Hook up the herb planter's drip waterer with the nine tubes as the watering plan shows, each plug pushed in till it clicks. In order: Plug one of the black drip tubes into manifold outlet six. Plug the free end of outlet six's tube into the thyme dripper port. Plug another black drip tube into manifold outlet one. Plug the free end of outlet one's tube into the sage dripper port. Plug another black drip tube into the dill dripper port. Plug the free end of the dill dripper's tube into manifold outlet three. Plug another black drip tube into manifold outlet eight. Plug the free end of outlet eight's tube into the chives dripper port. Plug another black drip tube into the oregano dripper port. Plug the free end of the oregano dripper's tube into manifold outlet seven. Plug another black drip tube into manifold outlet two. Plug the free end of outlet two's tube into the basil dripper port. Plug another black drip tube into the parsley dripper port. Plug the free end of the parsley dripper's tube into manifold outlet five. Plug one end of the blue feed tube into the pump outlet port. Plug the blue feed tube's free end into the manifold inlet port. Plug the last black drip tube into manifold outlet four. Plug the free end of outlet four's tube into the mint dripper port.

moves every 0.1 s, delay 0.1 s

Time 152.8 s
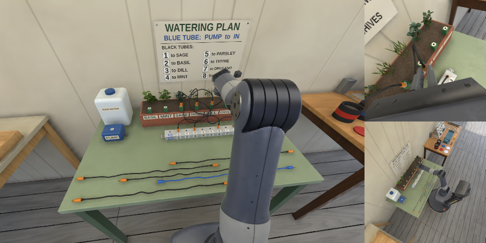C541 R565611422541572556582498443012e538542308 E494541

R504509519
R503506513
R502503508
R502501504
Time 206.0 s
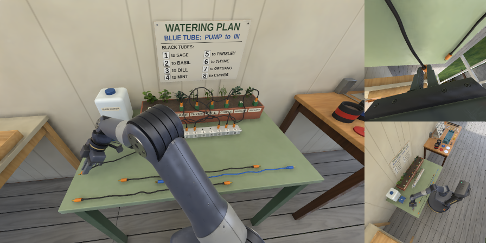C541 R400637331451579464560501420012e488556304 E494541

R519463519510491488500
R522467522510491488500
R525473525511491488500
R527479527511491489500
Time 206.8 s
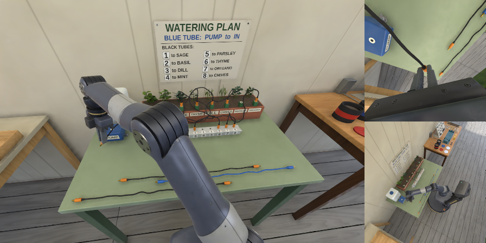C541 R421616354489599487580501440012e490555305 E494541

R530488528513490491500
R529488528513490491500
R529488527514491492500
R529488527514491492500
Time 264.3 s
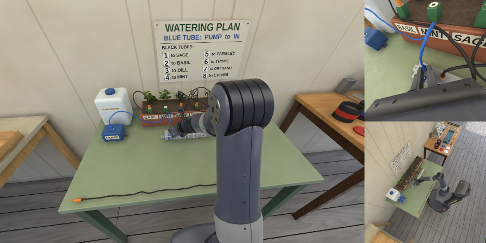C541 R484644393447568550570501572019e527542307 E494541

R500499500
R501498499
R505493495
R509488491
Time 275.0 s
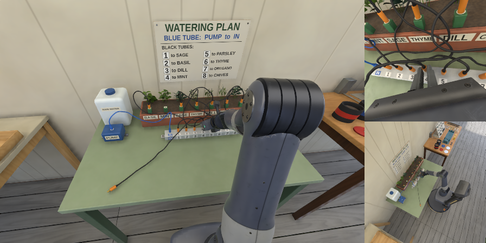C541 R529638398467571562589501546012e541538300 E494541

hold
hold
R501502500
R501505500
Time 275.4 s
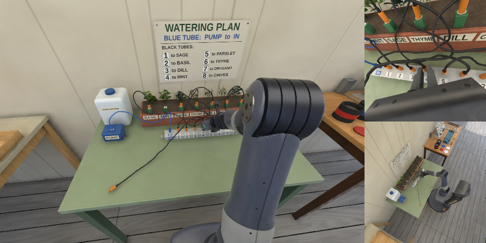C541 R529638398467571562589501546012e541539301 E494541

R500507500
R500507499501500501500
R500506499
R501505499
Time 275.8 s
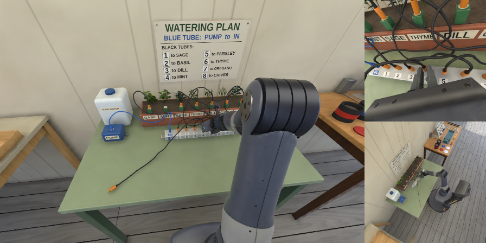C541 R529641398467570563589501546012e541539302 E494541

R500504500499500500500
hold
hold
R499505500
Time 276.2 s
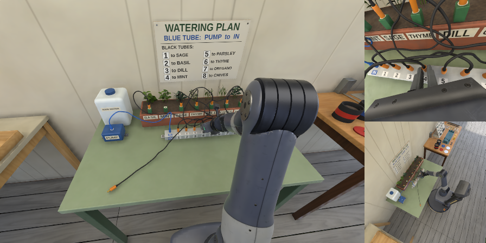C541 R530641399467570563589501546012e541540303 E494541

R499508500
R500510499
R500511499
R500512499
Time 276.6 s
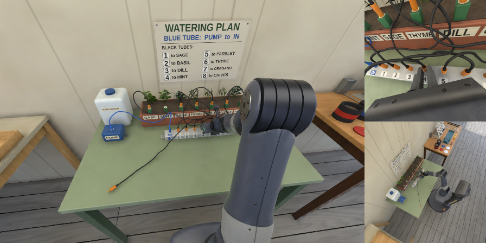C541 R530643399467570564589501545012e542541305 E494541

hold
R500505499
R499502499
hold
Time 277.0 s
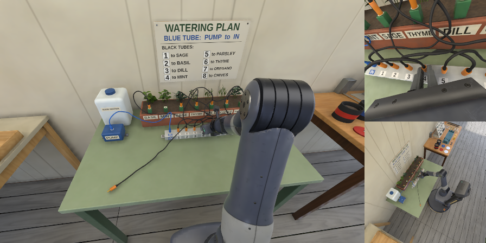C541 R530644399467570563589501546012e542540304 E494541

hold
R500501500
R500500500499500500514
hold
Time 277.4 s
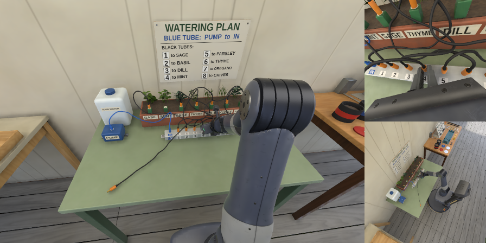C541 R530643399467570563589501545012e542540304 E494541

hold
R501499499
R501498498
R503494495
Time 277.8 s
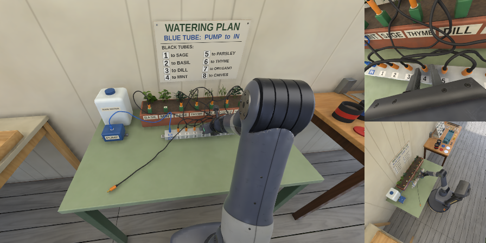C541 R530644398467571563589501545026e542540304 E494541

R506489490
R509482483
R510476477499500500500
R510475474493502497500
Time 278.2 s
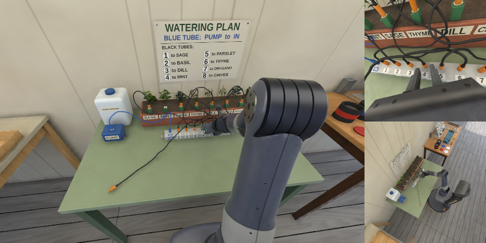C541 R532637393467571563589501545026e542536294 E494541

R510477472487504494500
R506483469485505493500
R499491468484506493500
R487497471484507493500
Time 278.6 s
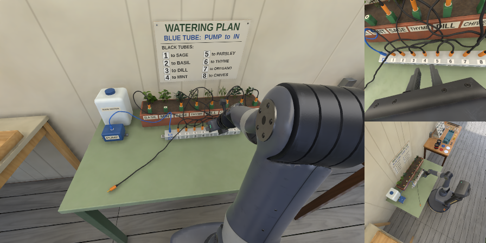C541 R535629380477583550592501540026e538532280 E494541

R476501475484507494500
R470503479483507494500
R469502481483507494500
R468503482484508495500
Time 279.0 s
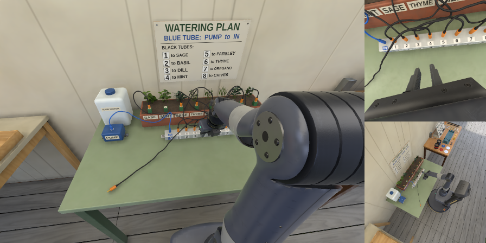C541 R525629370490595530596501529026e535532279 E494541

R468503483484509497500
R468503484484509498500
R467502483485509498500
R467502483485509498500
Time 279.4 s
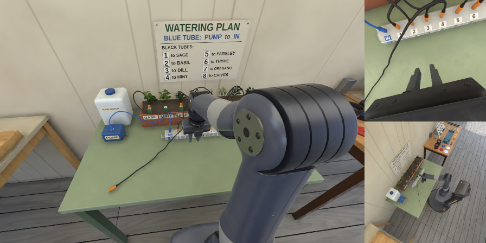C541 R511630362498600507599501516026e530533286 E494541

R467503483484510499500
R467503484485511500500
R468503484486511500500
R468503484486511501500
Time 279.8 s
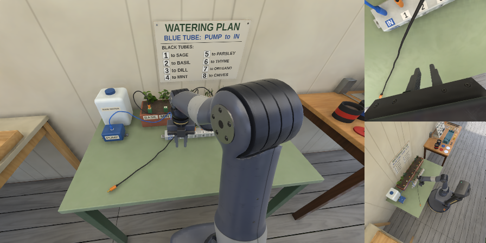C541 R496632355500599485600500500026e524537294 E494541

R467503484486512502500
R466502483487512502500
R468502484488513503500
R468503484488514504500
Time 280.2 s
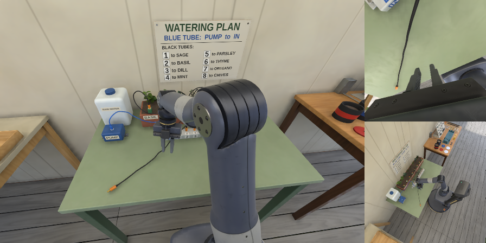C541 R481633347494594466598500481026e518540300 E494541

R468504484488514504500
R467504484489514504500
R468505485490515504500
R468506484491515505500
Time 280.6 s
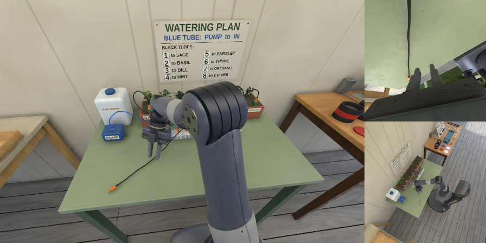C541 R466635341480586453592500461026e514543304 E494541

R468507484492515506500
R469508485493516506500
R470508486493516505500
R471508486494516505500
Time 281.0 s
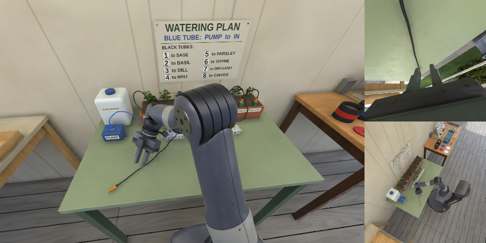C541 R452639334462578449580500440026e510545305 E494541

R473509486495515505500
R479507489497511504500
R483506491498507503500
R488503494
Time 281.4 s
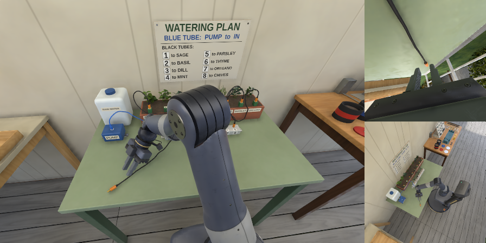C541 R440642329448571453567500426026e508545304 E494541

R494502496500501501500
R497501498
hold
R501499499
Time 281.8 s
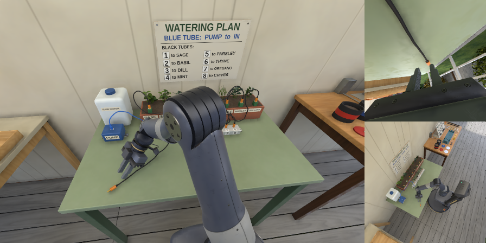C541 R437643327447571453566500425026e507546304 E494541

hold
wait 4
R502499500
hold
hold
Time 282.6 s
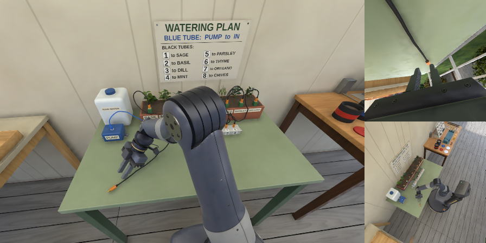C541 R438643327447571453566500425026e507545304 E494541

hold
R497502495500499500497
R492504489
R489507485500498500500
R488508484501497500500
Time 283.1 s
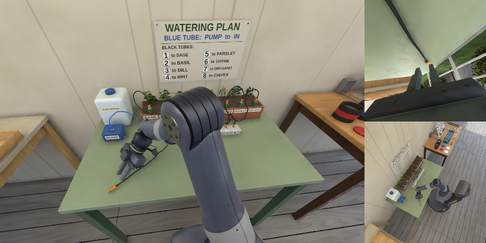C541 R435645324447571453567500426023e504546303 E494541

R489508486
R491508488500499500500
R495509492
R497509496
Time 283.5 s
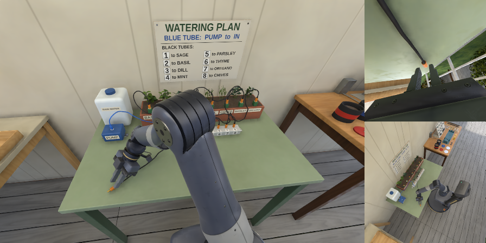C541 R430649318449571451569500428023e501548303 E494541

R499507499
R501504499
hold
hold
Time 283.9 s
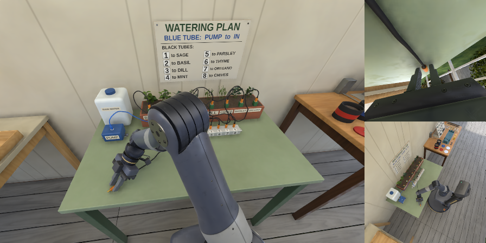C541 R430652318449571451569500428023e499549303 E494541

R501499500500500500478
hold
hold
hold
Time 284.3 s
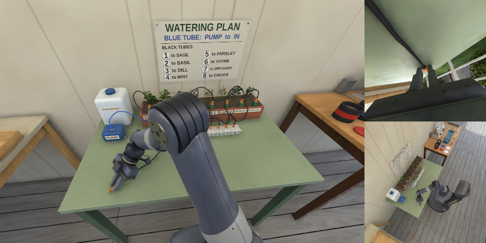C541 R430652318449571451569500428013e499549303 E494541

hold
hold
R503492502
R505483506501500499500
R506473509504498496500
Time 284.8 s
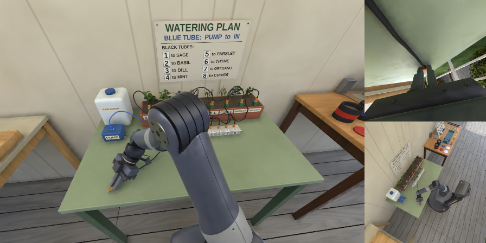C541 R431650318449571452569500428012e501547302 E494541

R508465512508495493500
R511459516511493490500
R514458521512492489500
R517461527513492488500
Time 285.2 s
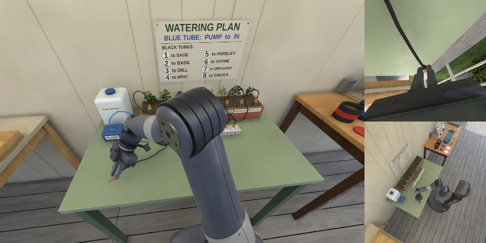C541 R434634325462582458574501433012e507542296 E494541

R520467530513492489500
R523473534514492489500
R524480536514492490500
R524484536514492490500
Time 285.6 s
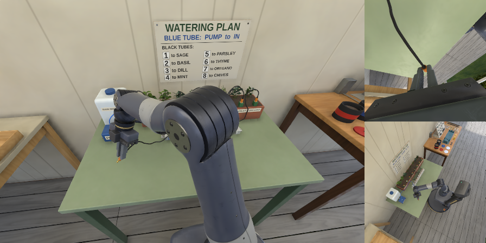C541 R443620339481594473582501443012e509541295 E494541

R525487536515492490500
R526488537515492491500
R526487537515492492500
R525487536516492492500
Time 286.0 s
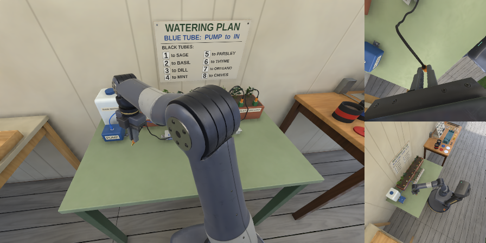C541 R454614355496600493588500453012e510541295 E494541

R525488535516492492500
R525488536516492493500
R525488536516492494500
R525488536517492494500
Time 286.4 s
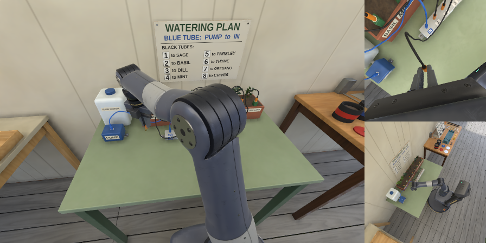C541 R464609372507598517593500464012e512540295 E494541

R525490535517492494500
R522493537517492495500
R519497539517492496500
R514502541517492496500
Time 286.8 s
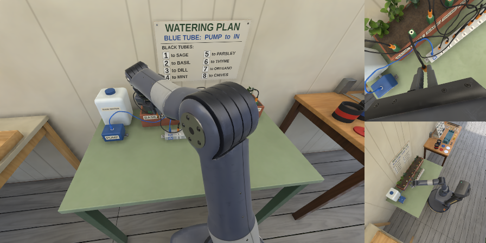C541 R474605388511590542597500475012e515539295 E494541

R510507541518492497500
R505512540517492497500
R501513537516493498500
R500513532512494499500
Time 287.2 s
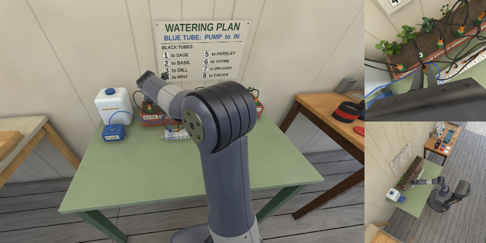C541 R478608406509576564599500486012e514541300 E494541

R499512526508496500500
R499509520504498500500
R501506515
R501503509
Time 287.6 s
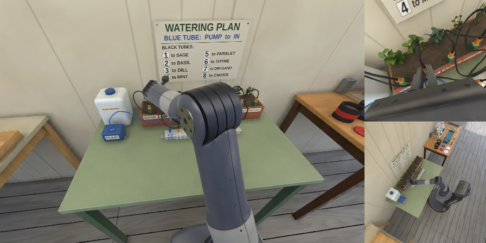C541 R477613417506569572600500491012e513545306 E494541

R500502504
hold
hold
hold
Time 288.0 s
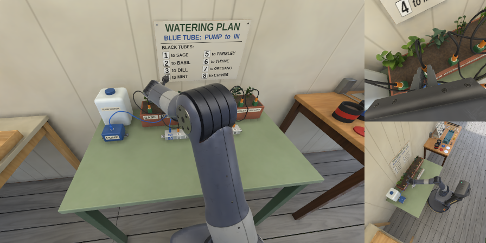C541 R477614419506569572600500492012e512545307 E494541

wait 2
R501502499
R501504499501500500500
R501506499
R500506499501500499500
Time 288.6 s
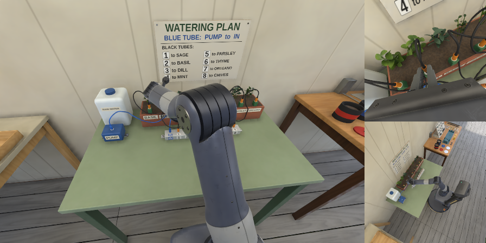C541 R477616419506569573600500491012e512545307 E494541

R500505500
R501504499
hold
hold
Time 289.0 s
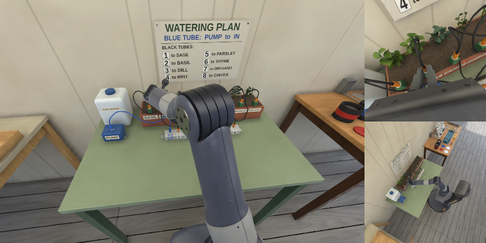C541 R477617419507568573600499491012e512546307 E494541

R501502500
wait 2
R502505500
R502508500
R501511499
R501512499
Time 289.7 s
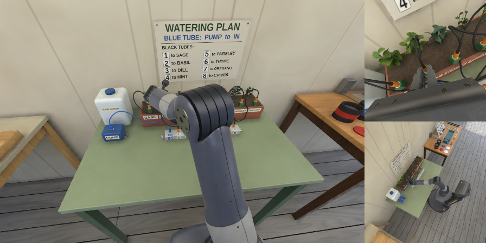C541 R477618419507567574600500492012e511546308 E494541

R501512499
hold
R502505500
R502502500
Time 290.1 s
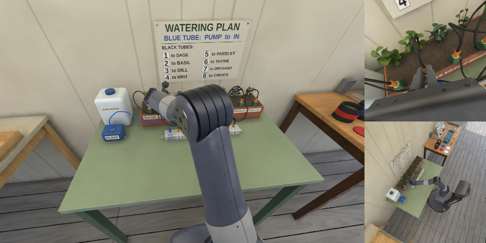C541 R477620419507567574600499492012e511546308 E494541

R502501500
hold
hold
R501500500
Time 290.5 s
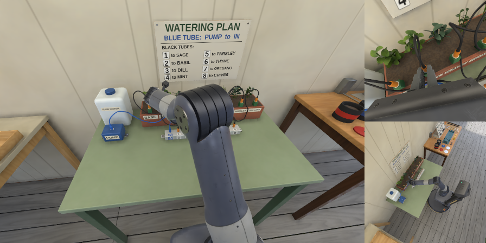C541 R477619419507568573600499492012e511546308 E494541

R502499500500500500513
hold
hold
hold
R500498498
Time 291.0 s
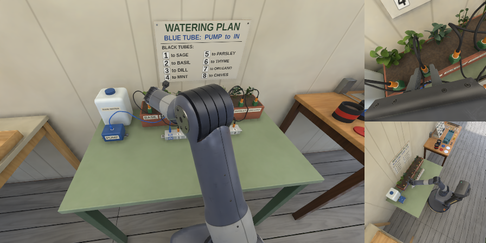C541 R477620419507568573600499492025e511546308 E494541

R500494493
R500488487
R499481480
R499476474
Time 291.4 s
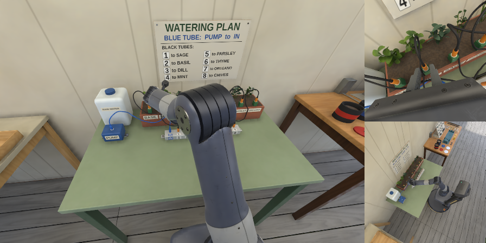C541 R477616415507568573600499492025e513543303 E494541

R499472466
R499471460
R500475455
R502482451499500500540
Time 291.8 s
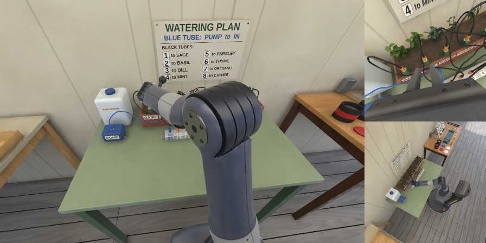C541 R476604399507567574600499492025e519536288 E494541

R504489449499501500540
R505495448500501500540
R506500448500500500540
R506503451499500500540
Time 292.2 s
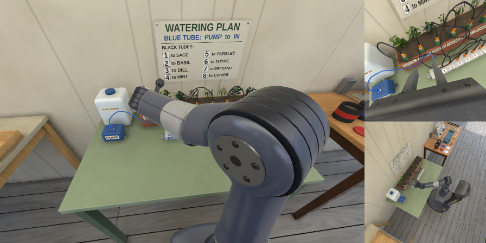C541 R477600377507567574600499491048e527531273 E494541

R506503457499500500540
R505503464499500500540
R504502471500500500540
R503501479
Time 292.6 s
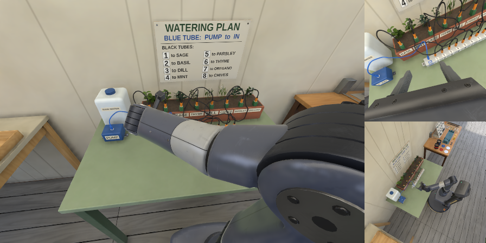C541 R479601359507568573600499492084e535530264 E494541

R502501486
R502501490
hold
hold
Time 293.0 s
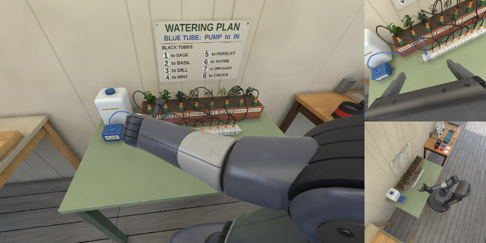C541 R480602354507568573600499491110e538530262 E494541

hold
hold
hold
hold
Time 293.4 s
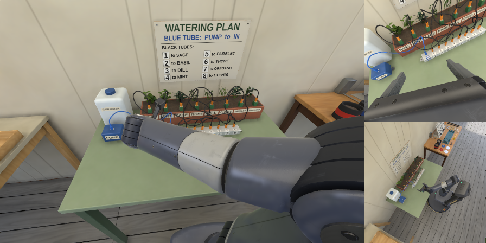C541 R480602354507568573600499491110e538530262 E494541

hold
hold
hold
hold
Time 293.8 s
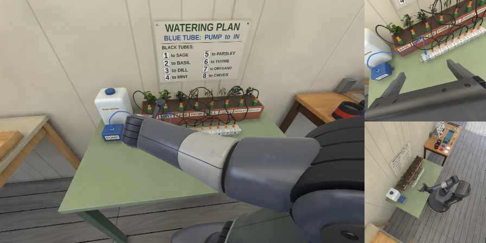C541 R480602354507568573600499491110e538530262 E494541

done
